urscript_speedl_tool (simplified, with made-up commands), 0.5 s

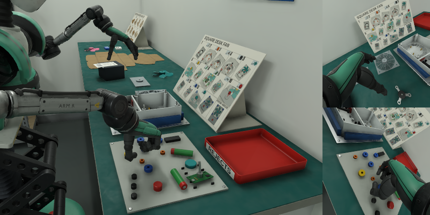R -50 407 570, 0 100 -1, 64 1 77, 13, tips 17 27 106, 17 67 108, 6 44 74, -10 40 66, -22 39 60. L -167 263 1102, 6 95 -30, -98 0 -22, 96, tips 15 12 123, 21 -106 124, 4 -106 125, -12 -107 122, -28 -104 102. Base. Camera 433, 1 42 91, 100 -2 0

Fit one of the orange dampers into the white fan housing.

right: speedl(in_tool([-0.005, 0.010, 0.052, 0.00, 0.00, 0.00]), a=5)
right: rq_move(221)
right: set_thumb([0.000, 0.000, 0.000])
right: set_index([0.000, 0.000, 0.000])
right: set_middle([0.000, 0.000, 0.000])
right: set_ring([0.000, 0.000, 0.000])
right: set_little([0.000, 0.000, 0.000])
left: speedl(in_tool([0.000, 0.000, 0.000, 0.00, 0.00, 0.00]), a=5)
left: rq_move(0)
left: set_thumb([0.000, 0.000, 0.000])
left: set_index([0.000, 0.000, 0.000])
left: set_middle([0.000, 0.000, 0.000])
left: set_ring([0.000, 0.000, 0.000])
left: set_little([0.000, 0.000, 0.000])
set_base([0.000, 0.000, 0.000])
